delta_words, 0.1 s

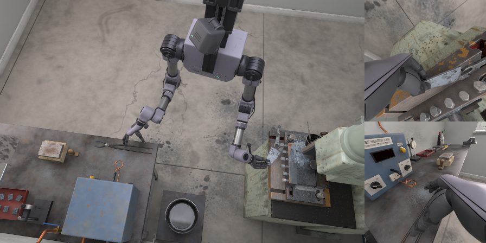R -260 1481 472, 10 79 -61, -99 2 -14, 96, tips 15 -12 123, 26 105 124, 5 106 125, -16 106 122, -40 102 103. L 598 1600 397, 99 0 -11, 0 -100 0, 0, tips 15 -39 124, 21 -54 125, 5 -55 125, -11 -55 122, -29 -51 110. Base. Camera 2459, 2 92 39, 100 -2 0

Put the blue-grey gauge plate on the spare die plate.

R right 0 L left 1 up 2 tipaway 2 tipright 1 close 1t505468484i499517491m500509496r500505498l500499500
